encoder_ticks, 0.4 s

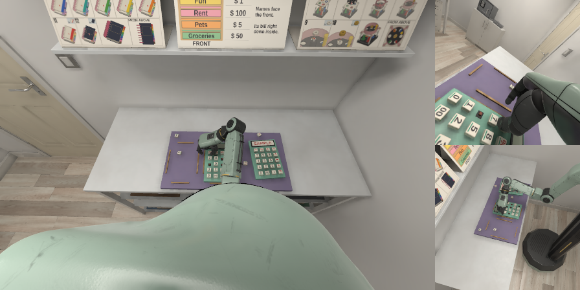R joints -10 17 84 43 -100 -85, 514 221 933, -3 8 -100, -23 97 8, 21, tips 20 28 149, 20 84 151, 8 53 89, -13 48 80. Torso joints 788. Base. Camera 95 20 1754, 50 16 -85, 31 -95 0
1931,2238,3005,2532,905,1083,21,20,28,149,20,84,151,8,53,89,-13,48,80,788,0,0,2048

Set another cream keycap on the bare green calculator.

1810,2254,2983,2515,1024,1207,21,20,28,149,20,84,151,8,53,89,-13,48,80,788,0,0,2048
